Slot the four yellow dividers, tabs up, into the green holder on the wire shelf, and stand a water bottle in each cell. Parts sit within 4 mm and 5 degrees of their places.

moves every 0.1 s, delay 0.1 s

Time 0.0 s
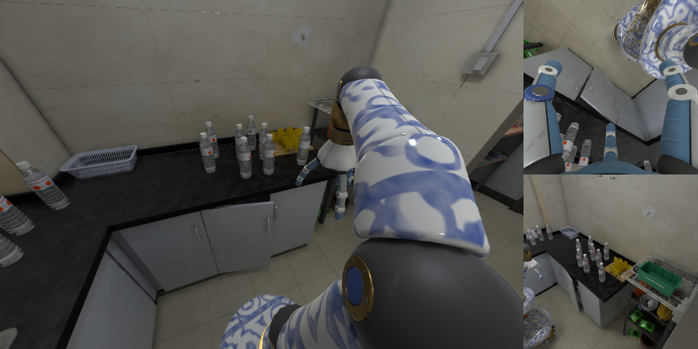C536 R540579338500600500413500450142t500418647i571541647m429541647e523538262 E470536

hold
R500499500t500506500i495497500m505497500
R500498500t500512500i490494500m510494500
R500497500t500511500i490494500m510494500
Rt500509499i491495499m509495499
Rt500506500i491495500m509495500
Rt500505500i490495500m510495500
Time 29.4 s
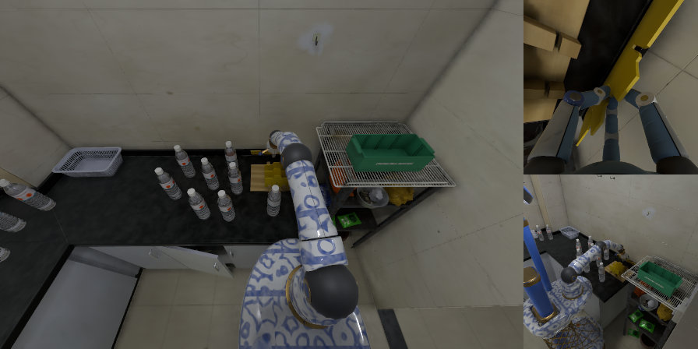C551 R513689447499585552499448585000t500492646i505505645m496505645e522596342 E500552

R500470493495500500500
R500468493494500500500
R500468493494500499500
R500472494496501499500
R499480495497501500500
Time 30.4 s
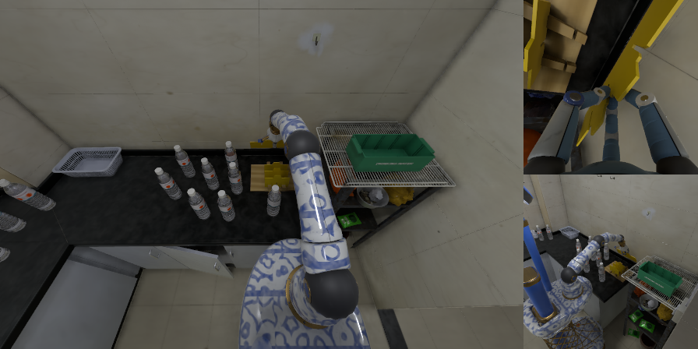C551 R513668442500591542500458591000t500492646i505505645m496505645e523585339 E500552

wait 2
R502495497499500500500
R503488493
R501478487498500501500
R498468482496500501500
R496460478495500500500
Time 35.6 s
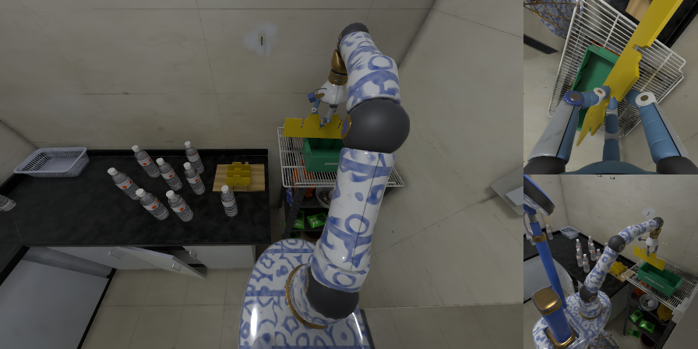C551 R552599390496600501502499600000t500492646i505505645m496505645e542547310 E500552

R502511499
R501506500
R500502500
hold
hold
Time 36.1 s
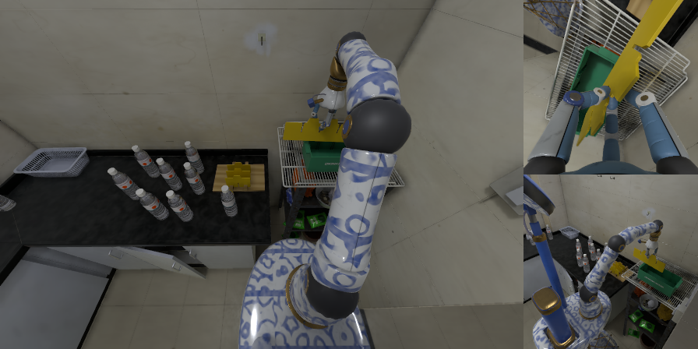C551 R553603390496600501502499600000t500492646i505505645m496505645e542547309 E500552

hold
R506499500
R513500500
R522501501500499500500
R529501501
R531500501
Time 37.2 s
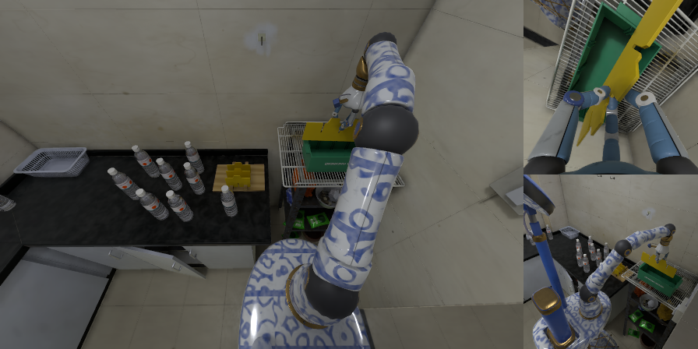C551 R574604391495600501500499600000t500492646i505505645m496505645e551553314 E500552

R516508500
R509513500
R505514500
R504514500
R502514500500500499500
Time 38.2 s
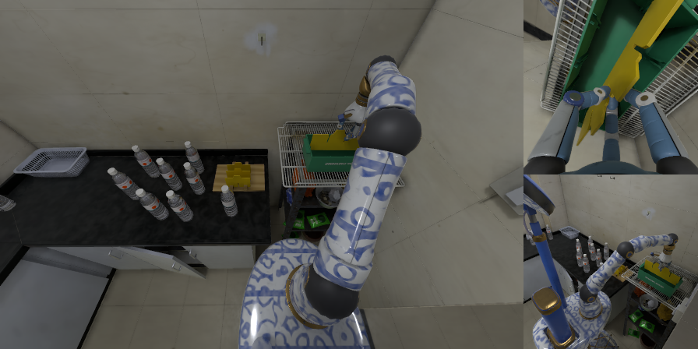C551 R582618391499600501500499600000t500492646i505505645m496505645e554554315 E500552

R500526499
R500520499
R500514500
R500510500
R500505500
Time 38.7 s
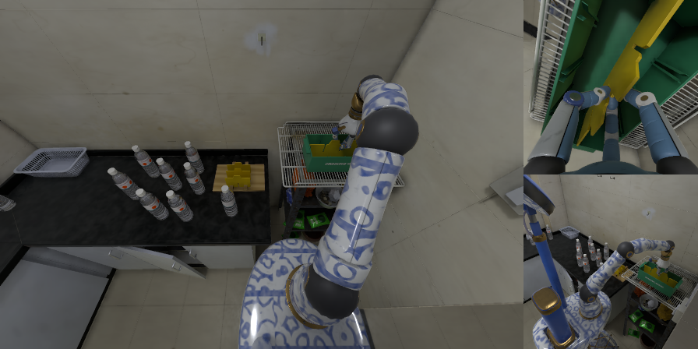C551 R582630391500600501500499600000t500492646i505505645m496505645e554555316 E500552

hold
hold
hold
R500501499t500518489i480487484m520487483
Rt500499500i499500500m501500500
R500498500i501500500m499500500
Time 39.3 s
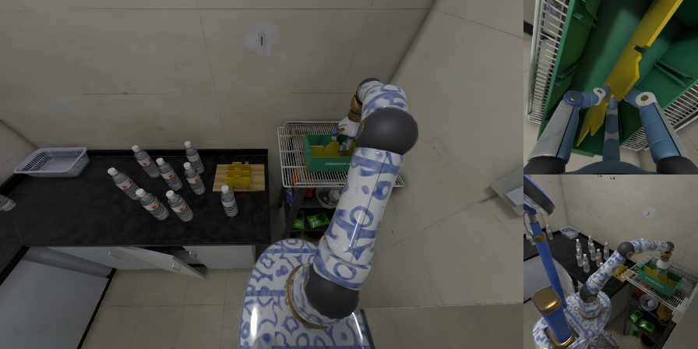C551 R582632391500600501500499600000t500491646i506506646m495506646e554555316 E500552

R500496500t500499500i501500500m499500500
R500492500t500499499i501500499m499500499
R500486500t500499499i501501499m498501499
R500475500t500492499i507503500m492504500
R500465500t500487500i511505501m488505501
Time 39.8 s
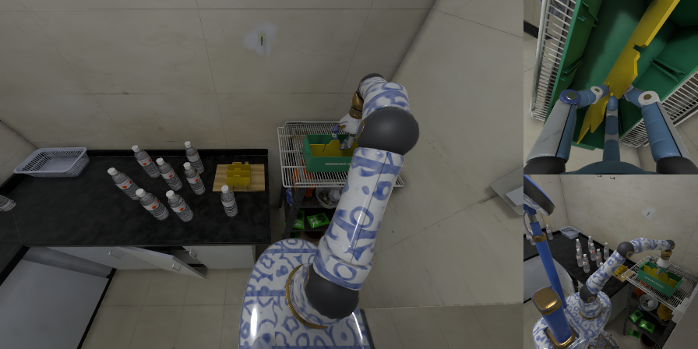C551 R582626391500600501500499600008t500487646i509507645m492508645e553554315 E500552

R497465500t500490501m489504501
R492471500t500496501
R481480501500500499500
R468488501i501500500
R456497500500499498500
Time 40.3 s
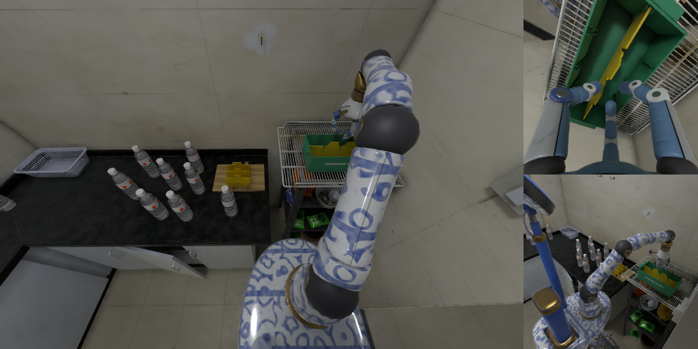C551 R576613391501600501500499600029t500477647i519512647m481511646e551552314 E500552

R449504500
R447509500499500499500
R447512500499500498500
R447514501
R448515500500500499500
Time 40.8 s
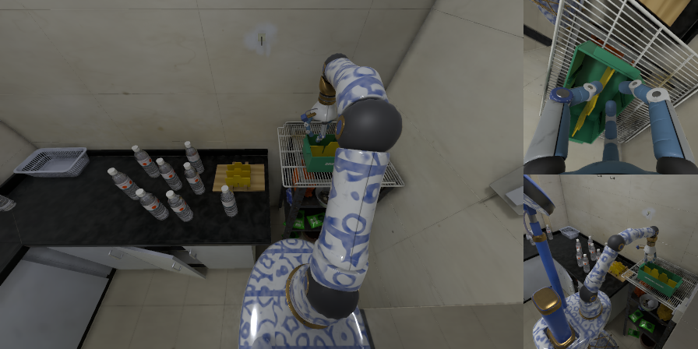C551 R550616391504600501499499600029t500478647i519511647m481512646e540548311 E500552

R449518500500500499500
R449520500500500498500
R450521500500500498500
R451522501500500498500
R452525500
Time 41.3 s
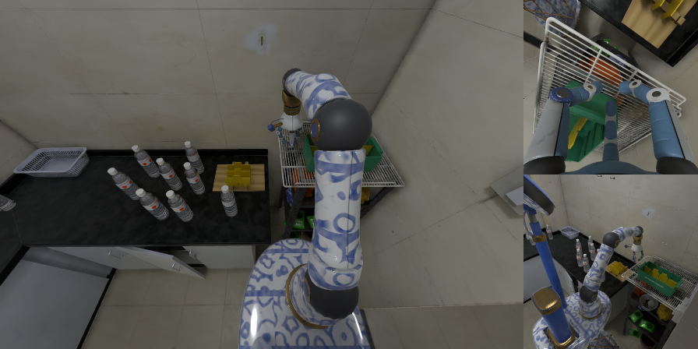C551 R523627392508600501500499600029t500478647i519511647m481512646e529548312 E500552

R453527500500500499500
R454529500500500498500
R454530501
R455531500500499499500
R456532500
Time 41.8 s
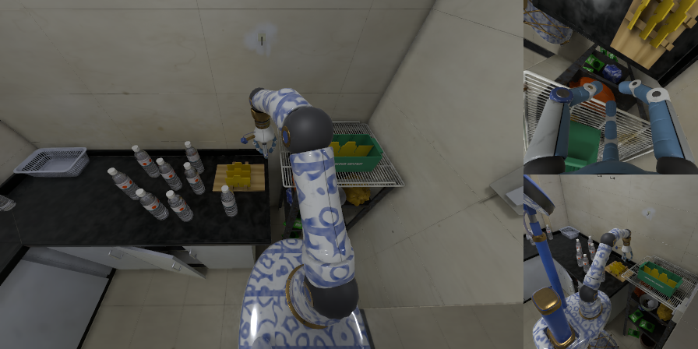C551 R498642392511599500500500600029t500478647i519511647m481512646e517555318 E500552

R457533500500500499500
R458534501501500499500
R458535500501500499500
R459534500500500499500
R463532500
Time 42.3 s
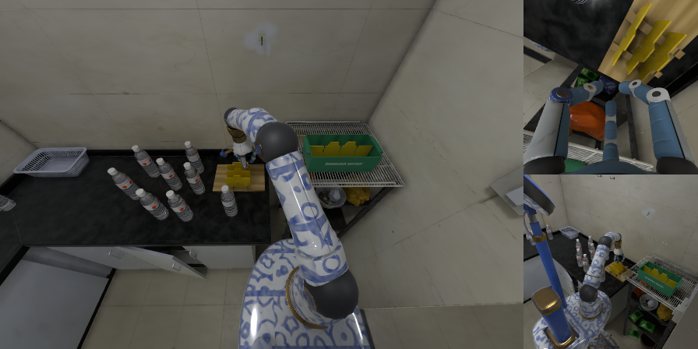C551 R476660392513599500499500600029t500478647i519511647m481512646e503568324 E500552

R467530500
R477521500501500500500
R485513500
R493506500
hold
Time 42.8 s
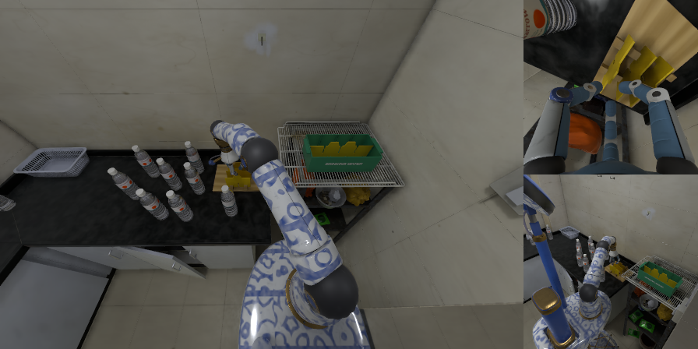C551 R462671392514599500499500600029t500478647i519511647m481512646e494582327 E500552

hold
hold
hold
R501506501
R501513502500499500500
R501520503
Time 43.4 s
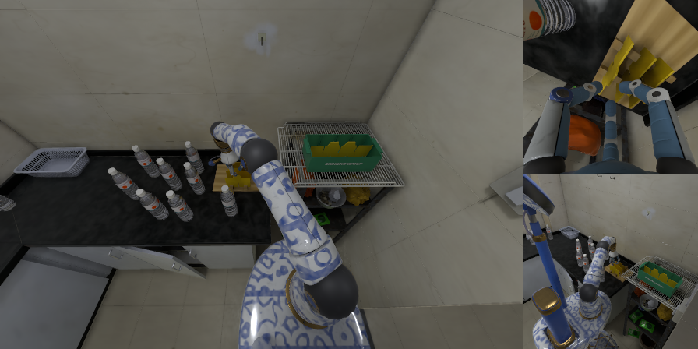C551 R462673393514599500499500600029t500478647i519511647m481512646e493582328 E500552

R501524503
R502522501
R501516501
R500508500
hold
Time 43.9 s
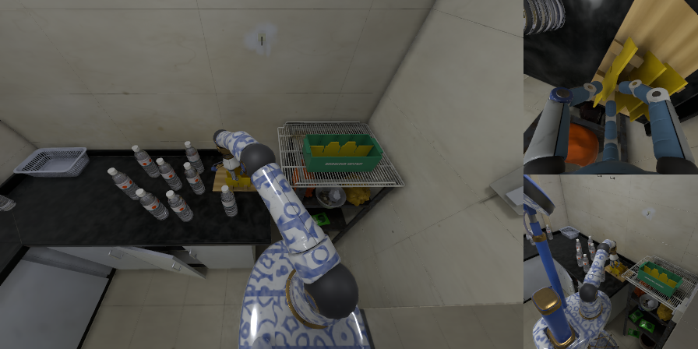C551 R463684394514599500499500600029t500478647i519511647m481512646e492589330 E500552

hold
hold
Rt500505500i496497500m504497500
hold
Rt500506500i496497500m504497500
Rt500506500i496498500m504497500
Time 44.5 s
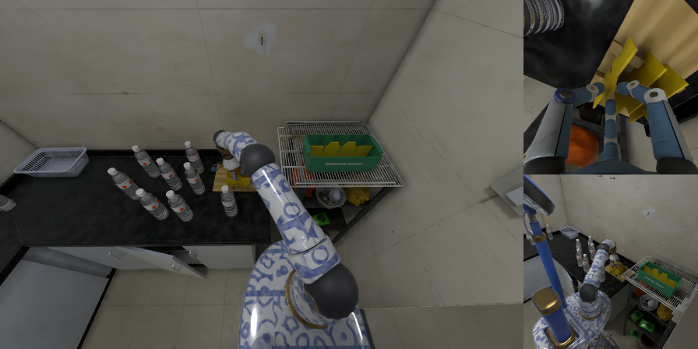C551 R463684394514599500498500600020t500483647i516509647m484509647e492589330 E500552

Rt500505500i496498500m504498500
Rt500505500i495498500m504498500
Rt500506500i495497500m505498500
Rt500505500i495497500m505498500
Rt500500499i499499500m505497500
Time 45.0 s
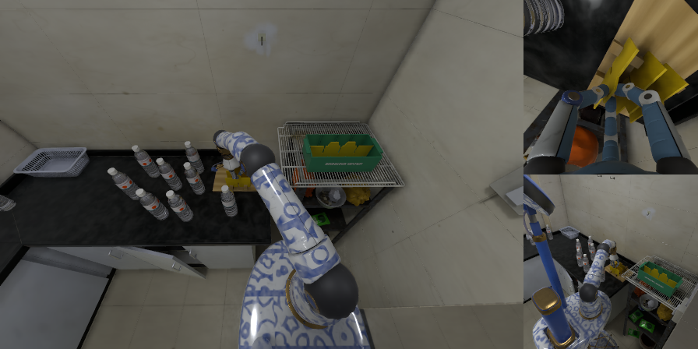C551 R463684394514599500498500600008t500489647i511507647m489507647e492589330 E500552

Rm505496499
Rt500500499m506496499
Rt500508497i491494495m508494495
Rt500522488i475485482m522486482
Rt500532478i465479467m533480466
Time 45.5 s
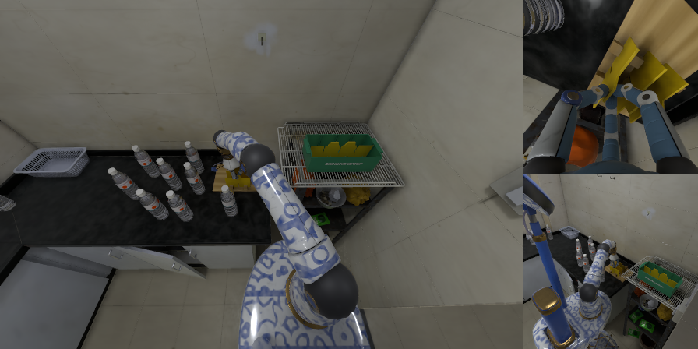C551 R463684394514599500498500600001t500490647i507505646m495504646e492589330 E500552

R500496500t500534474i465478463m535478461
R500491500
R501482500i465479462m534478462
R501472500m535478461
R501462500500498500500
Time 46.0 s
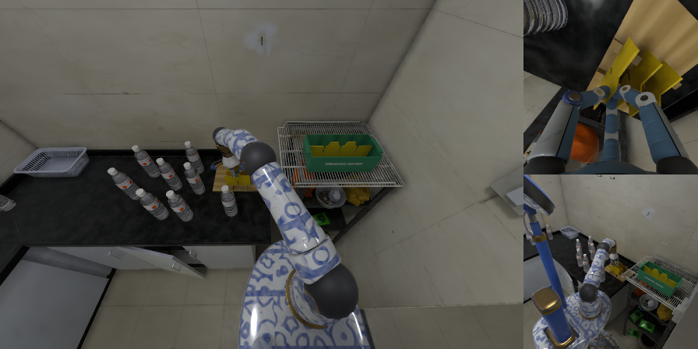C551 R463677394514599501498500600000t500491646i505505645m496505645e493585329 E500552

R503453500500497500500t500532476
R506448500500495500500
R510445499500494500500
R515445499500493499500
R519446499500492499500
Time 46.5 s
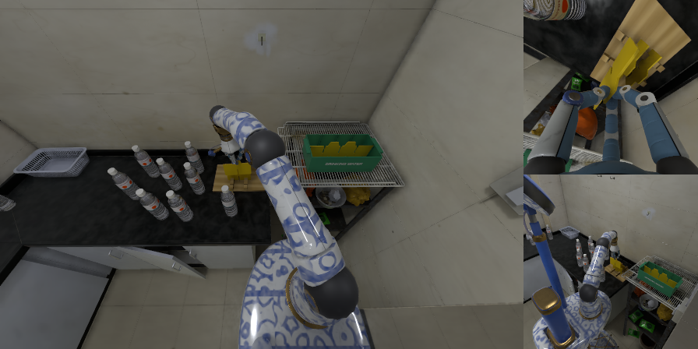C551 R467650393514599503489499599000t500491646i505505645m496505645e498571323 E500552

R523448499500491499500
R527451499500490499500
R531454499500490499500
R535455499500489499500
R538458499500488499500
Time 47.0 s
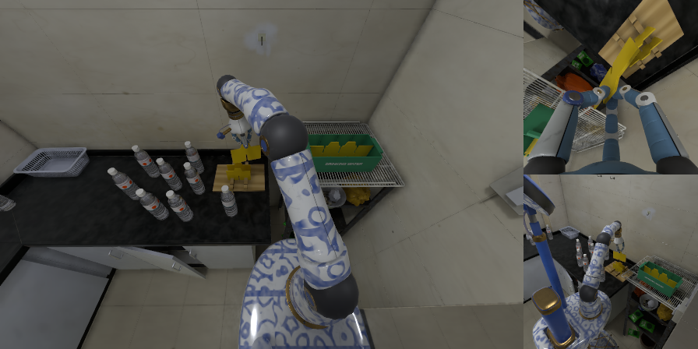C551 R482624393514599506471498596000t500491646i505505645m496505645e509557316 E500552

R540461499500488499500
R544465498500487499500
R547468498500486499500
R549472498501485499500
R551475499501485499500
